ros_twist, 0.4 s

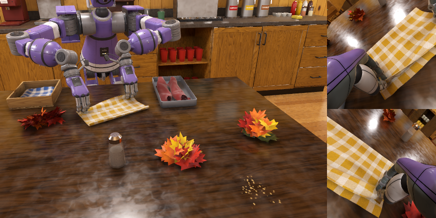R 601 -180 780, -10 -2 -99, 96 26 -10, 0, tips 15 47 121, 22 54 124, 4 56 124, -13 53 122. L 526 29 780, -13 -1 -99, -99 -9 13, 0, tips 16 -45 122, 22 -58 126, 4 -55 124, -12 -52 122. Base. Camera 1648 -202 1258, -84 31 -44, 35 94 0

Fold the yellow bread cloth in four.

right_twist: {linear: {x: 0.000, y: 0.000, z: 0.000}, angular: {x: 0.00, y: 0.00, z: 0.00}}
right_gripper: {position: 0.024}
right_thumb: {thumb_x: -0.004, thumb_y: -0.057, thumb_z: 0.013}
right_index: {index_x: 0.002, index_y: 0.037, index_z: 0.009}
right_middle: {middle_x: 0.000, middle_y: 0.026, middle_z: 0.004}
right_ring: {ring_x: 0.000, ring_y: 0.024, ring_z: 0.000}
left_twist: {linear: {x: 0.000, y: 0.000, z: 0.000}, angular: {x: 0.00, y: 0.00, z: 0.00}}
left_gripper: {position: 0.025}
left_thumb: {thumb_x: -0.004, thumb_y: 0.060, thumb_z: 0.013}
left_index: {index_x: 0.000, index_y: -0.038, index_z: 0.007}
left_middle: {middle_x: 0.000, middle_y: -0.026, middle_z: 0.004}
left_ring: {ring_x: 0.000, ring_y: -0.024, ring_z: -0.001}
cmd_vel: {linear: {x: 0.000, y: 0.000}, angular: {z: 0.000}}
